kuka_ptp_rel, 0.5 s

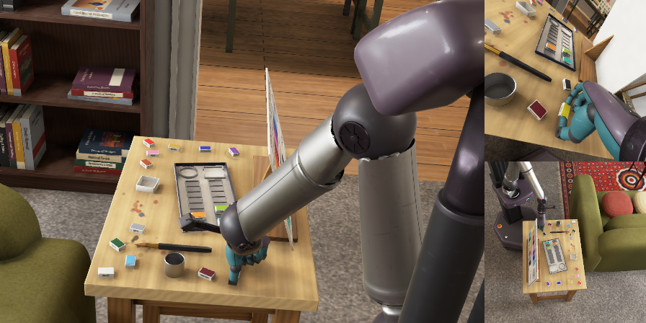R joints -38 19 -18 126 -61 30 114, 448 57 -1, 0 0 -100, 77 -64 0, 16, tips 17 24 106, 17 67 108, 7 44 75, -10 41 66, -21 39 60. Torso joints 545. Base. Camera -326 554 818, 72 -45 -52, -48 -87 9

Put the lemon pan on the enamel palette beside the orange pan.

PTP_REL {A1 1.20, A2 -1.74, A3 1.32, A4 -2.59, A5 5.66, A6 4.34, A7 -4.82}
GRIP(0.0)
SET_thumb({thumb_x 0.4, thumb_y 8.4, thumb_z -2.3})
SET_index({index_x 1.1, index_y -6.9, index_z -1.6})
SET_middle({middle_x 0.0, middle_y 0.1, middle_z -4.2})
SET_ring({ring_x 0.1, ring_y 0.0, ring_z -4.9})
SET_little({little_x 0.7, little_y 0.9, little_z -4.8})
